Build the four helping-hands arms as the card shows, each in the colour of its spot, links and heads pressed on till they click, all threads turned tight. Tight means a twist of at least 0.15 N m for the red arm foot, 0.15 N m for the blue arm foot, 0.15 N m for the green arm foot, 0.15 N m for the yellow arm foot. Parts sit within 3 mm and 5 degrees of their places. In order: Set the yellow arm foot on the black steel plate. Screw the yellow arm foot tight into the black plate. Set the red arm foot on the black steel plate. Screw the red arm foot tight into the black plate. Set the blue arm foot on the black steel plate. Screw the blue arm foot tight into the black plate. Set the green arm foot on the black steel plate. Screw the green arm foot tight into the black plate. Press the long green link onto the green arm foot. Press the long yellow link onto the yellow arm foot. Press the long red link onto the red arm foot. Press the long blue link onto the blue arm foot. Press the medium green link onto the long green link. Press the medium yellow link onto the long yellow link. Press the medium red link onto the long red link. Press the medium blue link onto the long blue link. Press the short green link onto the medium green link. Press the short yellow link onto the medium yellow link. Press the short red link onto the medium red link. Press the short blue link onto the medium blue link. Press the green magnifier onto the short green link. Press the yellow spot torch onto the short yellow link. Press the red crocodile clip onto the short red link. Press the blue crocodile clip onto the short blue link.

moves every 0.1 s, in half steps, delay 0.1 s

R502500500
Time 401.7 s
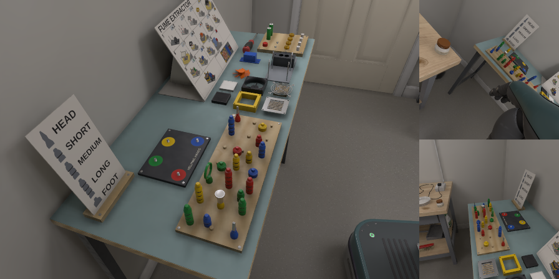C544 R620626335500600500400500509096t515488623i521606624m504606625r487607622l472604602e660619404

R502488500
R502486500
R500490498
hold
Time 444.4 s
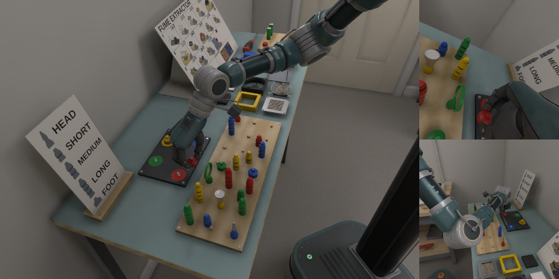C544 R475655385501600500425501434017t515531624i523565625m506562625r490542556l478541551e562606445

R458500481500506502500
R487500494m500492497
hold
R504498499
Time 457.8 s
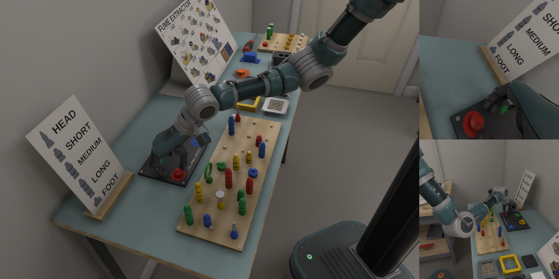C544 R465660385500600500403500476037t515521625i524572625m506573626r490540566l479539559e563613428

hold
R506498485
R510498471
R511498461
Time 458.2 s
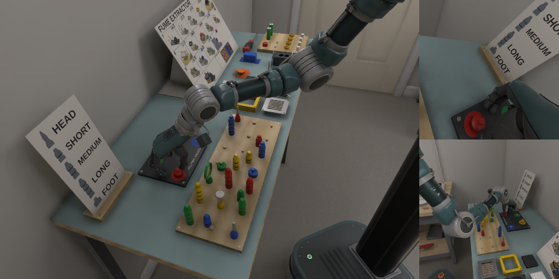C544 R466661382500600501403500476039t510519625i524573625m506573626r490540566l479539559e563614427

R515498458t505502500
R536498468
R556498487t505506499
R544500520t501502500e532504534
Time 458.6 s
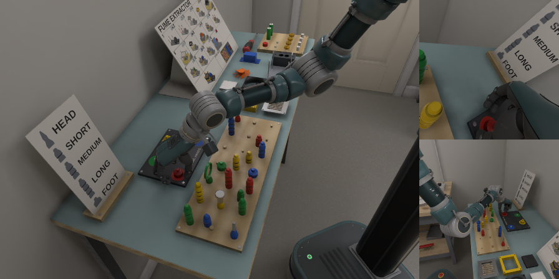C544 R472661377500600500403500476036t516522624i524573625m506573626r490540566l479539559e567616425

R513498544t499500500
R490500559m500497499
R483500558m499492498
R468500526i499496500m499492498
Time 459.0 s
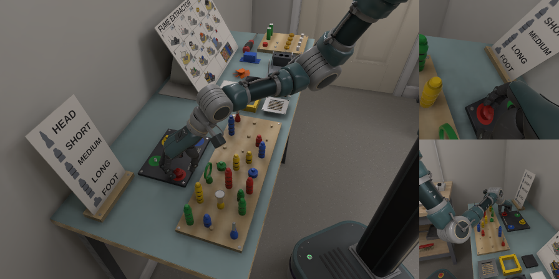C544 R472660386500600500403500475039t515522624i525578626m507574626r490540566l479539559e568614433

R455500490i498493499m500498499
R466498463
R491498459m500501500
R509498463i500501500
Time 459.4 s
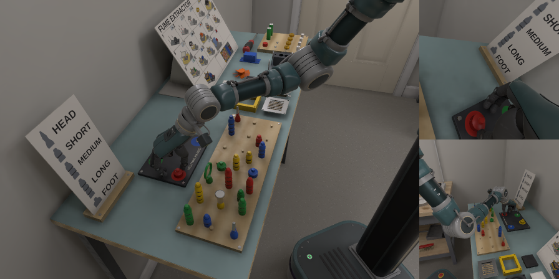C544 R466661383501600501403501476038t511519624i523571625m506571625r490540566l479539559e562613428

R517498462t505503500
R536498470t506505500
R556498489t505506499
R544500520t501501500
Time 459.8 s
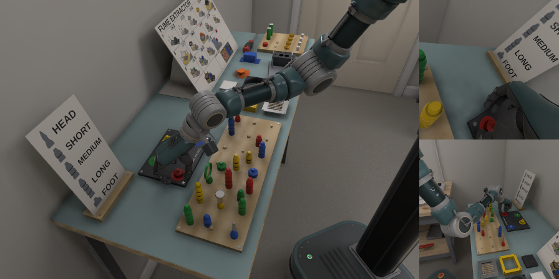C544 R472661377500600500403500476035t516522624i523572625m506572625r490540566l479539559e567615426

R515498544t499500500
R491500557
R482500560m499492499
R468502532m499491498
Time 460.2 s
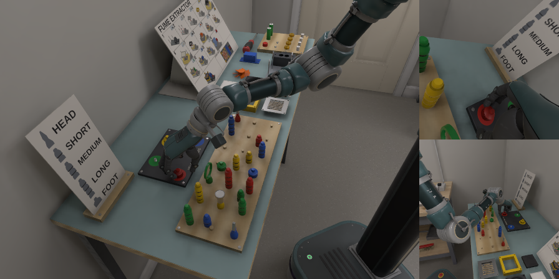C544 R472660385500600500403500475039t515522624i525578626m507574626r490540566l479539559e568614432

R454500494i498493500
R466498463i500497500m499500500
R489498458m500501501
R509498463i500501500m500502501
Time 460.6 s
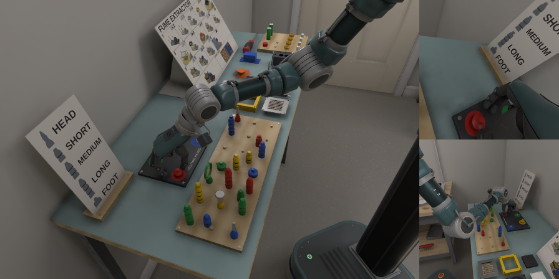C544 R466661383501600501403501476038t511519624i524571625m506571625r490540566l479539559e562613428

R511498463i500501500
R508498471t507505500
Rt506506500
R502498498t502503500
